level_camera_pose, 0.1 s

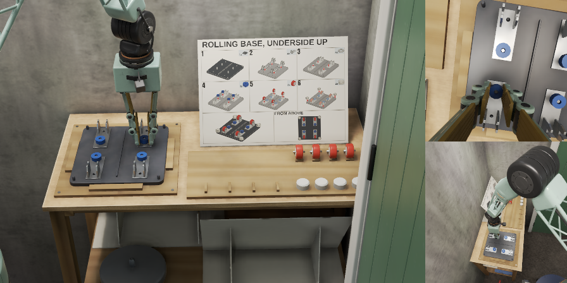R -216 1093 1572, 0 100 0, -100 0 -2, 24. Base. Camera 1145, -1 58 81, 100 2 0
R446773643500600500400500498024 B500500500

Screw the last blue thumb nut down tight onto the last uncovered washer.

R446773643500600500400500500015
